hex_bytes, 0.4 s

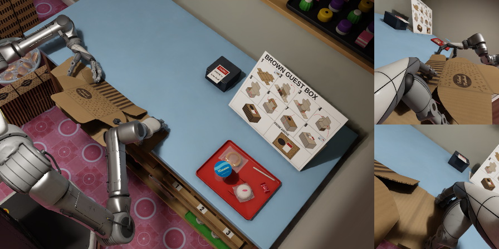R -48 1395 763, -3 100 7, 67 -3 74, 85, tips 10 0 133, 25 101 136, 7 101 135, -11 101 131. L -346 1348 1002, -13 45 -88, -99 -3 12, 104, tips 9 10 133, 25 -112 135, 6 -113 135, -12 -113 131. Base. Camera 2213, 7 86 50, 100 -8 0

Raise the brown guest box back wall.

80080080080080080054580080680D80080080080080080080080080081683282D8258067DD000800800800800800800800800800800800800800800800
